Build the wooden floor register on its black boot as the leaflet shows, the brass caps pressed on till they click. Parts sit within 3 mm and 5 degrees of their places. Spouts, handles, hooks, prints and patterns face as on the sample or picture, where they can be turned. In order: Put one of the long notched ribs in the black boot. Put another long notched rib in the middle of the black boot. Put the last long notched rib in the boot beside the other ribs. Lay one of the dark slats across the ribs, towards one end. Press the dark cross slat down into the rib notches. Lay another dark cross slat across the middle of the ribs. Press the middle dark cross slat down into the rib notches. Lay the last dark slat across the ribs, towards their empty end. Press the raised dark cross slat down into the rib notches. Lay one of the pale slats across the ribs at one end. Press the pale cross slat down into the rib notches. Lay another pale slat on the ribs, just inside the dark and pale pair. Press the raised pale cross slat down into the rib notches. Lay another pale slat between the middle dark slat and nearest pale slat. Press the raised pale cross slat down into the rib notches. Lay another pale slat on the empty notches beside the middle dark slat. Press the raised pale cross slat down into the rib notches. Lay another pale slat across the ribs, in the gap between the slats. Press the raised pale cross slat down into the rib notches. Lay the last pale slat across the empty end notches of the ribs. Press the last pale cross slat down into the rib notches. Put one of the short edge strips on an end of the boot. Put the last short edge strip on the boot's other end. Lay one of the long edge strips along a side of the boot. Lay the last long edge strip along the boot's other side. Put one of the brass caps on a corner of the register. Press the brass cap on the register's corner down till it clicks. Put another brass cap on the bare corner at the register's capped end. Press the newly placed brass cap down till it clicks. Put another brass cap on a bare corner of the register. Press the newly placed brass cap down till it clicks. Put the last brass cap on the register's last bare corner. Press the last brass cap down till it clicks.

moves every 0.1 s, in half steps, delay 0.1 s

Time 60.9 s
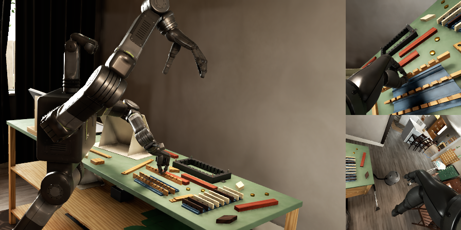C511 R511528563500600500600500499096t515488623i521606624m504606625r487607622l472604602e455539524 L500659708506600505428508431000t515461624i516445626m506456569r490458561l479460555e448597759

L547438550
L565464570500498500500
L573484581
L579496585500498500500
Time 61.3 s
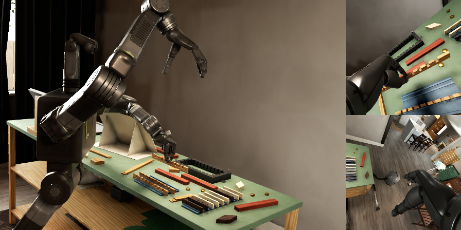C511 R511528563500600500600500499096t515488623i521606624m504606625r487607622l472604602e455539524 L510649718505600505429508430000t515461624i516445626m506456569r490458561l479460555e443592762

L579498583500498500500
L577498581
L577500583500498498500e508494497
L577498583e519494492
